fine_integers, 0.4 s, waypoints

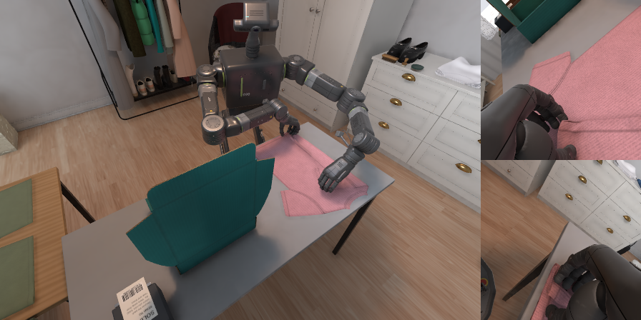R 250 137 25, -3 -1 -100, -35 94 0, 30, tips 15 24 124, 21 70 125, 4 69 125, -13 70 121, -27 72 109. L 613 174 27, -3 -1 -100, -26 96 0, 31, tips 15 -24 124, 21 -69 125, 4 -70 125, -13 -70 122, -28 -72 109. Base. Camera 1125 -310 782, -69 16 -71, 24 97 -1
25049,13664,2485,5578,-30553,122,3027,1475,2421,12420,2089,6963,12514,386,6934,12541,-1253,7019,12135,-2740,7220,10927,61306,17427,2717,4126,-30826,108,3064,1500,-2383,12405,2112,-6939,12542,391,-6955,12498,-1279,-6980,12152,-2803,-7201,10877,0,0,0

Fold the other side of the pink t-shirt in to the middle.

27457,7121,4253,5591,-30644,43,3041,1468,2415,12421,2086,6967,12511,382,6942,12546,-1250,7026,12132,-2729,7217,10929,63772,10924,4506,5561,-30562,166,3048,1496,-2395,12405,2112,-6957,12463,388,-6947,12501,-1277,-6998,12117,-2795,-7208,10874,2,-2,-1
